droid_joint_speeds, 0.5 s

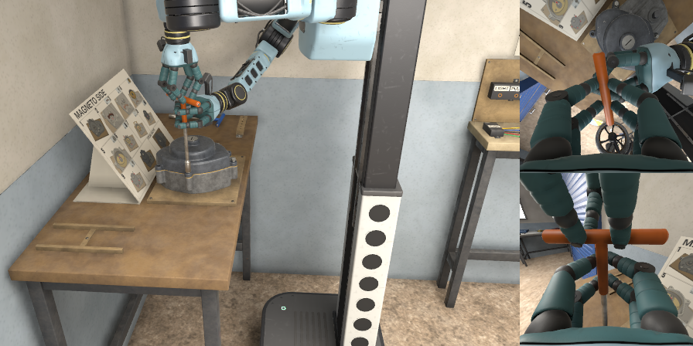R joints 29 33 -81 98 66 20 60, 425 85 1092, 52 85 1, 85 -52 1, 0, tips 18 -7 130, 19 3 130, -19 4 130, -19 -6 131. L joints 91 33 -98 110 -92 82 -60, 415 75 1148, -1 0 -100, -72 -69 1, 8, tips 19 8 130, 19 -16 131, -19 -11 131, -19 13 130. Torso joints 924. Base. Camera 155 1162 1520, 5 -88 -47, -100 -6 0

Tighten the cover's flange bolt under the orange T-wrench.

[0.00, 0.00, 0.00, 0.00, 0.00, 0.00, 0.00, 1.00, -0.002, 0.002, 0.000, 0.000, 0.000, 0.000, 0.000, -0.003, 0.000, 0.000, 0.003, 0.000, -0.01, -0.01, 0.01, 0.00, -0.01, 0.01, -2.09, 1.00, 0.000, 0.000, 0.000, 0.000, 0.000, 0.000, 0.000, 0.000, 0.000, 0.000, 0.000, 0.000, 0.000, 0.000, 0.000, 0.000]
